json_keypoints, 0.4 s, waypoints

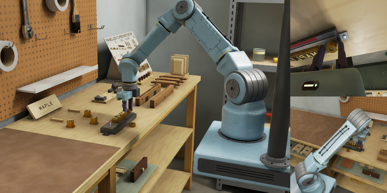R 557 -160 40, -1 1 -100, -14 -99 -1, 35. Base. Camera -49 1279 551, 33 -90 -28, -94 -35 1
{"arm": {"points": [559.0, -161.1, 160.1, 561.1, -132.7, 40.3, 553.4, -187.7, 40.0]}, "base": [0.0, 0.0, 0.000]}

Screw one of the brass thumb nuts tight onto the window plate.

{"arm": {"points": [558.6, -157.2, 160.1, 560.4, -139.0, 40.2, 553.4, -173.4, 40.0]}, "base": [0.0, -0.1, 0.000]}
